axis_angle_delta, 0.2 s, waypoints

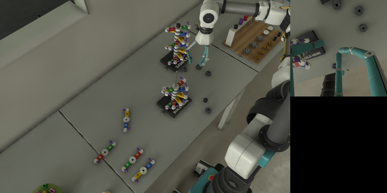R 478 -307 941, -6 9 -99, -79 -61 -1, 27, tips 0 -47 199, 6 3 200, -6 4 200. Base. Camera 35 449 1936, 42 -35 -84, -70 -71 -6

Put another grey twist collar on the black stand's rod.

position: -0.1 -0.9 -1.4; rotation: 0.08 0.05 -1.00 18.1; gripper: 2.6; thumb: 0.0 0.0 0.0; index: -0.1 0.0 -0.1; middle: 0.1 0.0 0.0
base: 0.0 0.0 0.0
